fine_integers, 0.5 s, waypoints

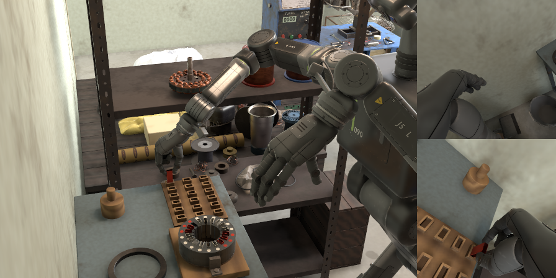R 461 -426 57, 0 0 -100, 100 -9 0, 6, tips 15 32 124, 15 62 125, 6 44 74, -10 40 66, -21 39 60. L 423 238 432, 0 0 -100, -100 0 0, 96, tips 15 12 123, 21 -106 124, 4 -106 125, -13 -107 122, -28 -104 102. Camera 806 901 964, -29 -81 -50, -94 34 0
46056,-42580,5657,-23213,-21164,-27,626,1500,3154,12446,1532,6199,12535,582,4360,7397,-980,3983,6586,-2083,3885,5952,42318,23814,43187,-22214,22206,25,9600,1508,1198,12309,2107,-10568,12423,398,-10622,12529,-1253,-10688,12155,-2813,-10440,10220

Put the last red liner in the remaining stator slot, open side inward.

46095,-42355,10747,-23356,-20923,-80,0,1526,4161,12114,1686,5178,12205,609,4377,6877,-974,4012,6071,-2029,3994,5518,42326,23791,43186,-22222,22215,25,9600,1508,1198,12309,2107,-10568,12423,399,-10622,12529,-1253,-10688,12155,-2813,-10440,10220
